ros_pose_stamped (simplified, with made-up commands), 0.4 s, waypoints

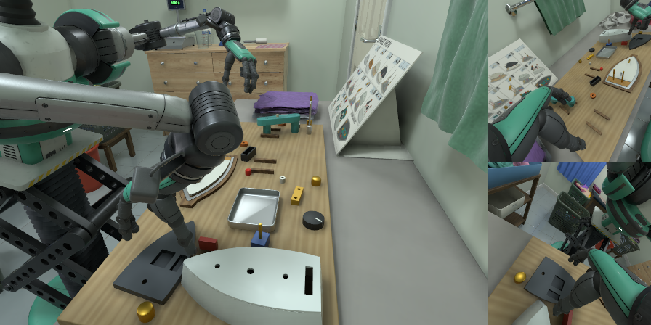R 465 -255 69, -1 2 -100, -99 16 1, 92, tips 15 -7 125, 24 101 125, 7 101 125, -10 40 66, -22 39 59. L 452 310 156, -13 -23 -96, -87 49 0, 82, tips 15 2 125, 23 -95 126, 6 -95 125, -10 -40 66, -21 -39 59. Base. Camera 669 -533 364, -21 85 -48, 98 21 -4
right_pose: {position: {x: 0.4650, y: -0.2551, z: 0.0690}, orientation: {x: -0.649, y: 0.761, z: 0.010, w: 0.001}}
right_gripper: {position: 0.0922}
right_thumb: {thumb_x: 0.0148, thumb_y: -0.0065, thumb_z: 0.1247}
right_index: {index_x: 0.0240, index_y: 0.1005, index_z: 0.1251}
right_middle: {middle_x: 0.0065, middle_y: 0.1009, middle_z: 0.1251}
right_ring: {ring_x: -0.0096, ring_y: 0.0398, ring_z: 0.0661}
right_little: {little_x: -0.0216, little_y: 0.0386, little_z: 0.0594}
left_pose: {position: {x: 0.4522, y: 0.3097, z: 0.1560}, orientation: {x: 0.500, y: -0.856, z: 0.069, w: 0.113}}
left_gripper: {position: 0.0823}
left_thumb: {thumb_x: 0.0151, thumb_y: 0.0019, thumb_z: 0.1248}
left_index: {index_x: 0.0234, index_y: -0.0955, index_z: 0.1257}
left_middle: {middle_x: 0.0063, middle_y: -0.0953, middle_z: 0.1252}
left_ring: {ring_x: -0.0099, ring_y: -0.0403, ring_z: 0.0657}
left_little: {little_x: -0.0211, little_y: -0.0393, little_z: 0.0593}
base: {forward: 0.0000, left: 0.0000, turn_left: 0.000}

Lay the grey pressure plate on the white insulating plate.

right_pose: {position: {x: 0.4647, y: -0.2567, z: 0.0302}, orientation: {x: -0.651, y: 0.759, z: 0.009, w: 0.001}}
right_thumb: {thumb_x: 0.0148, thumb_y: -0.0068, thumb_z: 0.1249}
right_index: {index_x: 0.0239, index_y: 0.1002, index_z: 0.1248}
right_middle: {middle_x: 0.0065, middle_y: 0.1009, middle_z: 0.1250}
right_ring: {ring_x: -0.0096, ring_y: 0.0398, ring_z: 0.0663}
right_little: {little_x: -0.0215, little_y: 0.0386, little_z: 0.0595}
left_pose: {position: {x: 0.4523, y: 0.3099, z: 0.1559}, orientation: {x: 0.500, y: -0.856, z: 0.069, w: 0.113}}
left_gripper: {position: 0.0822}
left_thumb: {thumb_x: 0.0153, thumb_y: 0.0026, thumb_z: 0.1239}
left_index: {index_x: 0.0234, index_y: -0.0959, index_z: 0.1253}
left_middle: {middle_x: 0.0063, middle_y: -0.0957, middle_z: 0.1251}
left_ring: {ring_x: -0.0100, ring_y: -0.0403, ring_z: 0.0656}
left_little: {little_x: -0.0207, little_y: -0.0393, little_z: 0.0593}
base: {forward: 0.0000, left: 0.0001, turn_left: 0.000}
